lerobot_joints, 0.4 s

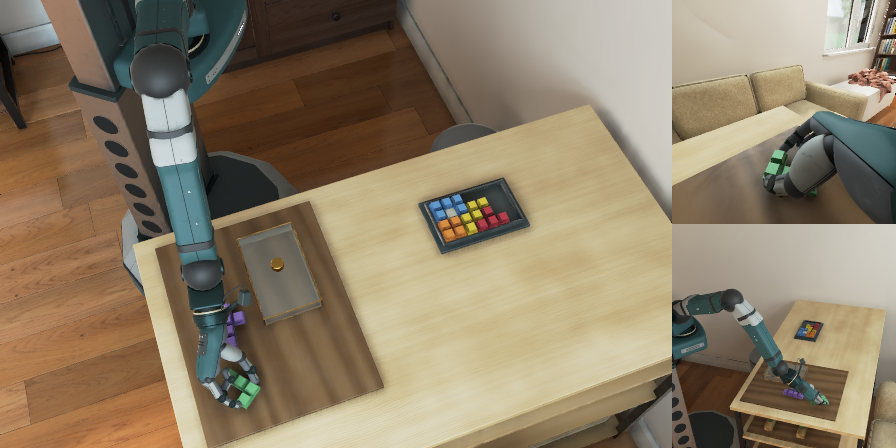R joints 60 62 87 -25 59, 449 -608 27, 69 -17 -71, -23 -97 0, 24, tips 15 20 124, 16 73 125, 7 43 69. Torso joints 618. Base. Camera 788 -967 1372, -19 48 -86, 94 34 -2
{"j1.pos": 60.3, "j2.pos": 61.8, "j3.pos": 87.4, "j4.pos": -24.9, "j5.pos": 59.0, "grip.pos": 24, "thumb_x.pos": 14.9, "thumb_y.pos": 19.7, "thumb_z.pos": 124.1, "index_x.pos": 15.5, "index_y.pos": 73.1, "index_z.pos": 125.4, "middle_x.pos": 6.6, "middle_y.pos": 43.3, "middle_z.pos": 68.7, "t1.pos": 618.1, "forward.pos": 0.0, "left.pos": 0.0, "turn_left.pos": 0.0}

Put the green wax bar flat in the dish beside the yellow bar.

{"j1.pos": 60.4, "j2.pos": 62.0, "j3.pos": 90.3, "j4.pos": -33.8, "j5.pos": 65.8, "grip.pos": 9, "thumb_x.pos": 15.3, "thumb_y.pos": 23.6, "thumb_z.pos": 123.4, "index_x.pos": 16.0, "index_y.pos": 69.2, "index_z.pos": 124.6, "middle_x.pos": 6.6, "middle_y.pos": 43.3, "middle_z.pos": 68.6, "t1.pos": 618.2, "forward.pos": 0.2, "left.pos": 0.0, "turn_left.pos": 0.0}
